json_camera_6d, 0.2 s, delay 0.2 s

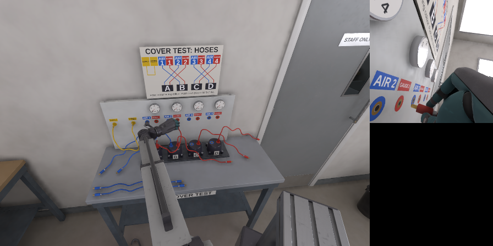R -51 9 1065, 57 8 82, 65 -65 -39, 0, tips 15 38 121, 16 61 122, 7 33 78, -8 29 73, -17 28 66. Base. Head -64 35. Camera 1696, 0 -82 -58
{"arm": {"position": [-0.051, 0.009, 1.065], "rotation": [-0.500, -0.759, 0.417, 0.655, -0.646, -0.392], "gripper": 0.000, "thumb": [0.015, 0.038, 0.121], "index": [0.016, 0.061, 0.122], "middle": [0.007, 0.033, 0.078], "ring": [-0.008, 0.029, 0.073], "little": [-0.017, 0.028, 0.066]}, "base": [0.000, 0.000, 0.000], "head": [-1.123, 0.615]}

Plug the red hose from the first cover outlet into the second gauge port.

{"arm": {"position": [-0.052, 0.003, 1.077], "rotation": [-0.477, -0.757, 0.446, 0.657, -0.644, -0.392], "gripper": 0.000, "thumb": [0.017, 0.052, 0.116], "index": [0.018, 0.048, 0.119], "middle": [0.007, 0.033, 0.079], "ring": [-0.008, 0.029, 0.070], "little": [-0.015, 0.029, 0.068]}, "base": [0.000, 0.000, 0.000], "head": [-1.123, 0.615]}
